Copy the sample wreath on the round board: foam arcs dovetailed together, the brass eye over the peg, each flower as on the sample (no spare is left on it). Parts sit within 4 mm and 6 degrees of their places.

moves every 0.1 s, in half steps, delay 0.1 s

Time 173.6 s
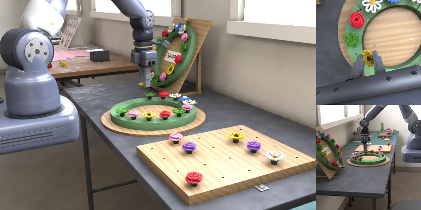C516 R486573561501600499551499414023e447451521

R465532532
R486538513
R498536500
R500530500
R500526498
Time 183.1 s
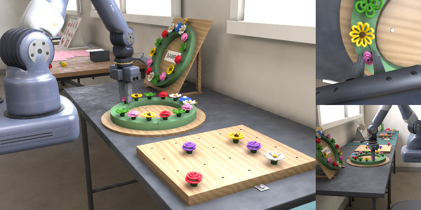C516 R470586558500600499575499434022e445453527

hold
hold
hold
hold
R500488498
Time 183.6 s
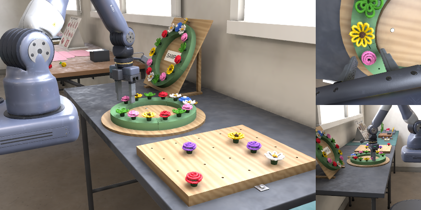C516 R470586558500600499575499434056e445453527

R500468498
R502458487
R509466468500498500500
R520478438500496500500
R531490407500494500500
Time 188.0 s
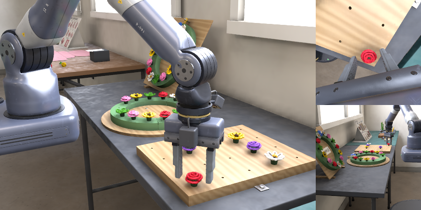C516 R517588412500600500592500461046e470469446

hold
hold
hold
R498494502
R498476502
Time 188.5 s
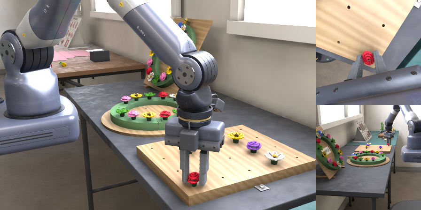C516 R518589412500600500592500461025e470469446

R499452504
R493430517
R484424539500500500497
R472444572
R460472600
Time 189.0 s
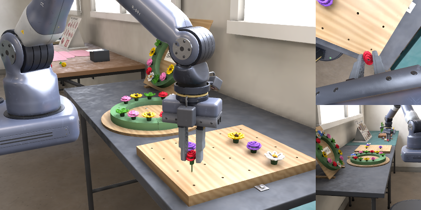C516 R516575416500600500592500461021e464461452

R456490613
R455498615
R455500615
R455500615
R455500615
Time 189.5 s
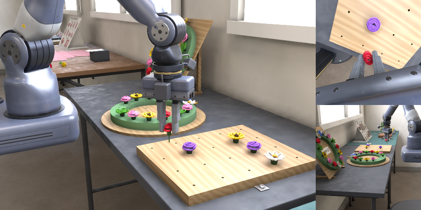C516 R503572448500600499592500461021e453448471

R453500616
R454500613
R455500615
R457500615
R457500615
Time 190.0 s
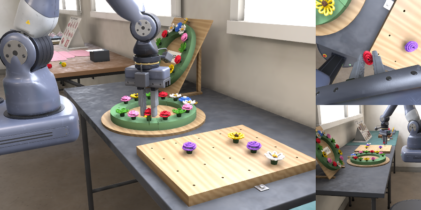C516 R492572476500600499592500461021e446443482

R455500615
R455500617
R457500617
R457500615
R457500617
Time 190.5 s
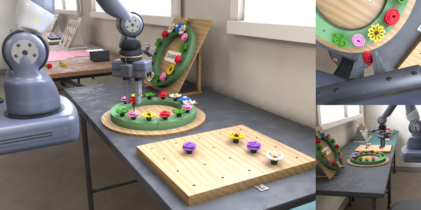C516 R478572510500600498592499461021e438441497

R457500615
R457500615
R460502608
R469514589
R477528565
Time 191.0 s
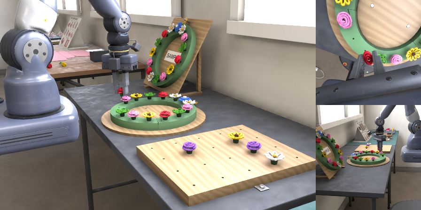C516 R468573537501600498592499461021e435442508

R488536537
R496536515
R500532502
R502526498
R500526498
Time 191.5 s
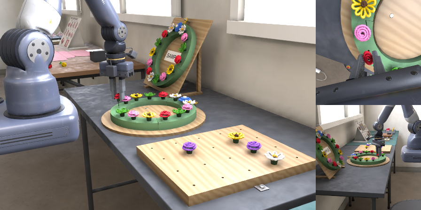C516 R464581546500600499592500461021e440447519

R500526498
R500516498
R500504498
hold
hold
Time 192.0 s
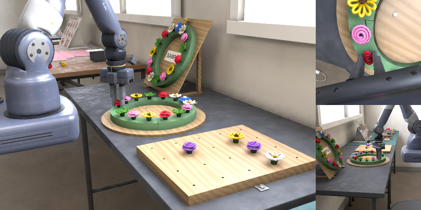C516 R464586546500600499592500461021e443450522

hold
hold
R502500498
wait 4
R500500498500500500535
hold
hold
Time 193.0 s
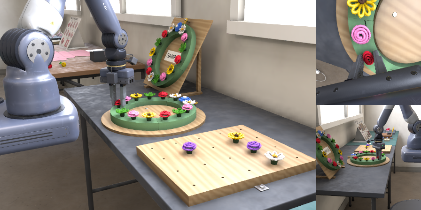C516 R464586546500600499592500461034e443450522

hold
hold
hold
R500486498
R500466498
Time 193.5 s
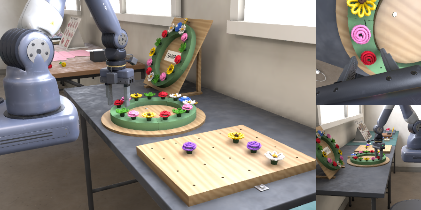C516 R464586546500600499592500461056e443450522

R507458491
R520466476500498500500
R541478454500496500500
R563490430500494500500
R577498414500494500500
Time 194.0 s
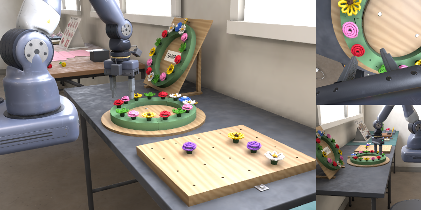C516 R471578539500600500593500463056e440445513

R581500407500494500500
R583500405498492500500
R583500405498492498500
R583500407500492498500
R583500407500492498500
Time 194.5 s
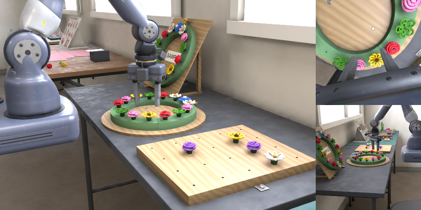C516 R493578515499600500595501469056e451447502

R585500406498492498500
R583500407498492500500
R585500404498492500500
R583500407498494498500
R583500407498494498500
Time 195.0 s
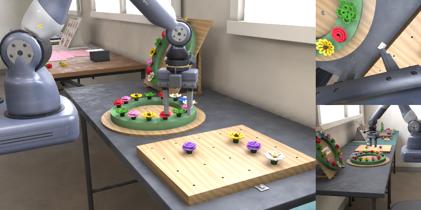C516 R516578490499600500597501476056e463452489

R583498407500492498500
R585498406500492498500
R582500409498492500500
R582500409498492500500
R583500407500494498500
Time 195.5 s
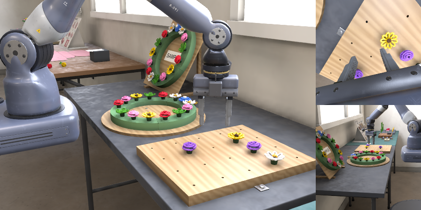C516 R539577465499600500599501483056e475462477

R581498407500494498500
R582498409500492498500
R575500418500492498500
R565504428498494498500
R547508445
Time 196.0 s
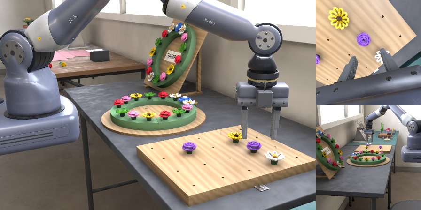C516 R561577441499600500599501490056e487480464

R529512467500498500500
R515512483
R505506495
hold
hold
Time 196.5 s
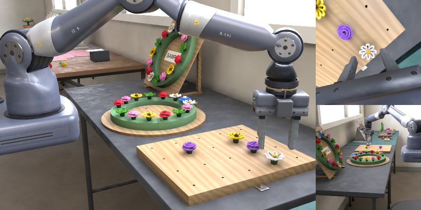C516 R567580435499600500600501491056e492492460

hold
hold
hold
R496496503
hold
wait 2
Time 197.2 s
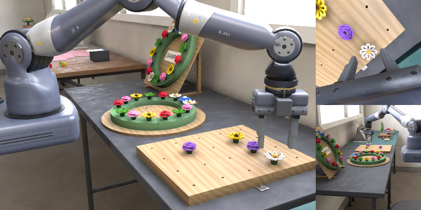C516 R566580435499600500600501491056e492492460

R498518500
R498536500
R498538502
R498528502500500498463
R498518500
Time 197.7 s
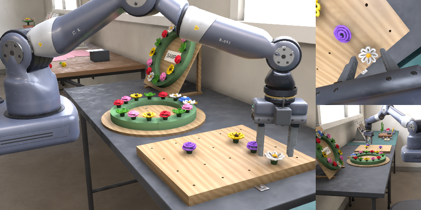C516 R566586435499600500600501491056e493495460

R498506498
R498500500
hold
R498500500
R498496500
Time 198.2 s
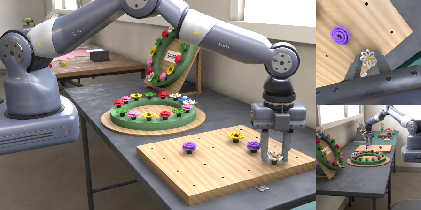C516 R566588435500600500600500491033e493495460

R498478500
R496452503
R486428513
R471422529
R446442552500500500494
